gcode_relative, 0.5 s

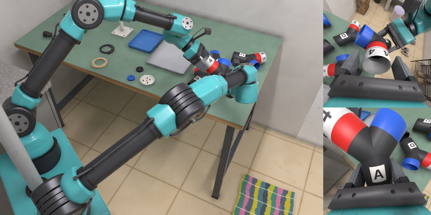R 816 -43 160, 18 86 -47, 97 -23 -6, 61. L 784 36 234, 45 -63 -63, -75 -66 12, 82. Camera 35 -765 1109, 37 57 -73, 83 -55 -1

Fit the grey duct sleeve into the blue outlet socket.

T1 G91 G1 X0.0 Y0.0 Z0.0 A0.0 B0.0 C0.0 S51.6
T2 G91 G1 X0.2 Y-0.2 Z-0.4 A0.0 B0.0 C0.0 S28.7
